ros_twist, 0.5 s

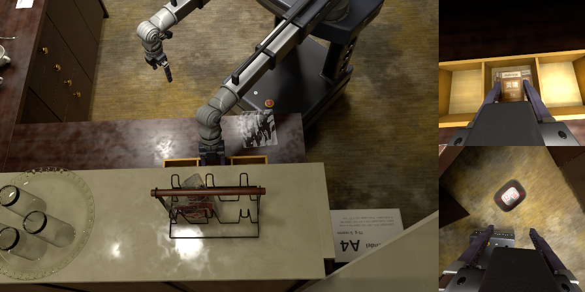R 633 -172 781, 0 0 -100, 0 -100 0, 80. L 806 300 811, 34 35 -87, 71 -70 0, 49. Camera 1054 691 2046, -25 -34 -91, -70 71 -7

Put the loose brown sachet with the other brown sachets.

right_twist: {linear: {x: -0.001, y: 0.000, z: -0.022}, angular: {x: 0.00, y: 0.00, z: 0.00}}
right_gripper: {position: 0.080}
left_twist: {linear: {x: -0.001, y: -0.002, z: -0.019}, angular: {x: 0.01, y: -0.01, z: 0.00}}
left_gripper: {position: 0.047}
